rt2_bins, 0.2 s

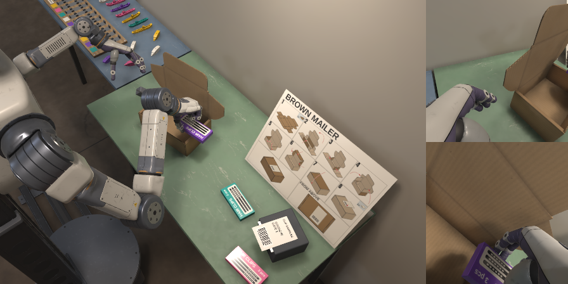R 526 -104 904, 3 -17 -99, 98 19 0, 50, tips 15 14 124, 23 79 125, 6 79 125, -10 42 56, -22 42 51. L 494 220 918, -23 -61 -76, -97 24 10, 96, tips 15 12 123, 21 -106 124, 4 -106 125, -12 -106 122, -28 -105 102. Base. Camera 59 -784 1927, 38 45 -81, 76 -65 0

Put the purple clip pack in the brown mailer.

0 126 167 127 128 128 128 161 128 128 128 128 128 128 128 128 128 128 128 128 128 128 128 128 128 128 128 128 128 0 128 128 128 128 128 128 128 128 128 128 128 128 128 128 128 128 128 128
